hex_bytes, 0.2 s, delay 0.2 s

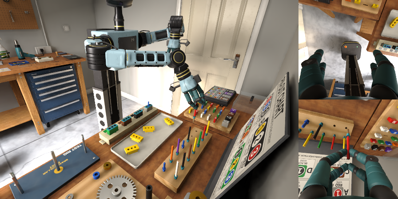R 225 317 583, 52 82 -25, 44 0 90, 2, tips 19 -9 132, 19 9 132, -19 5 125, -19 -5 125. L 153 221 964, 0 100 0, -48 0 -88, 112, tips 19 66 131, 19 -66 131, -19 -66 131, -19 66 131. Base. Camera 482, 1 46 89, 100 -2 0

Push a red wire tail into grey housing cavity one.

9659766DF60B7FE544FFF8008008008008008008008008008008008007FB8047FE800800800000800800800800800800800800800800800800800800800
